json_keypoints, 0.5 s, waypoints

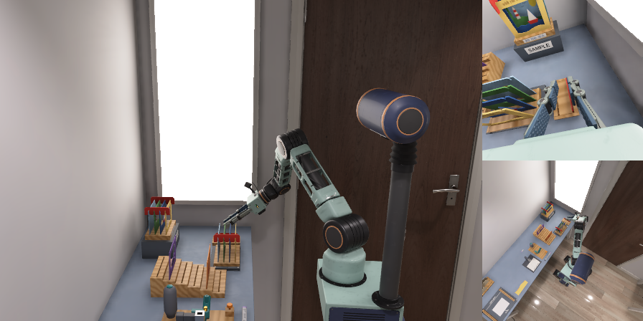R 449 -462 90, 78 7 -62, 8 -100 0, 24. Base. Camera 259 1279 850, 8 -96 -27, -100 -8 1
{"arm": {"points": [354.7, -469.8, 163.6, 447.0, -439.6, 89.6, 450.7, -483.5, 89.5]}, "base": [0.0, 0.0, 0.000]}

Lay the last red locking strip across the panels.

{"arm": {"points": [355.2, -477.4, 142.5, 447.8, -449.0, 68.3, 451.2, -492.9, 68.7]}, "base": [0.0, -0.1, 0.000]}
